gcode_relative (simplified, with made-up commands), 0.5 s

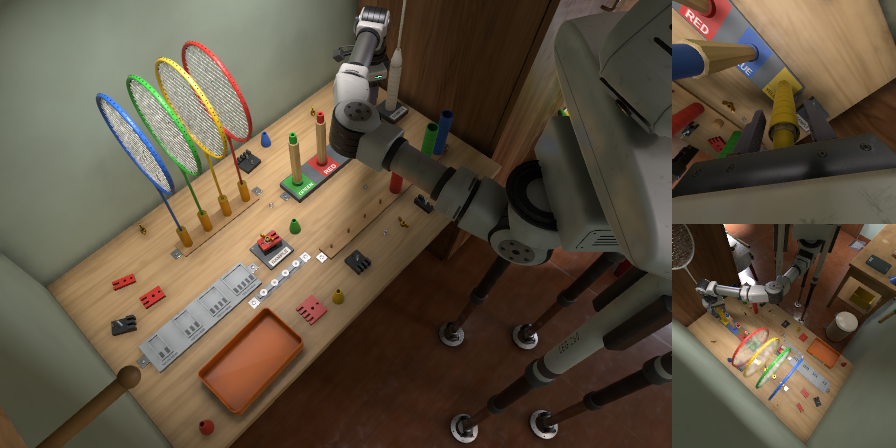R 478 -564 151, 0 0 -100, 27 -96 0, 54. Base. Camera 574 429 1092, 0 -52 -85, -100 0 0

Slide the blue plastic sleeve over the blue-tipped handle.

G91 G1 X-13.5 Y0.5 Z36.2 A0.0 B0.9 C-1.6 S53.8
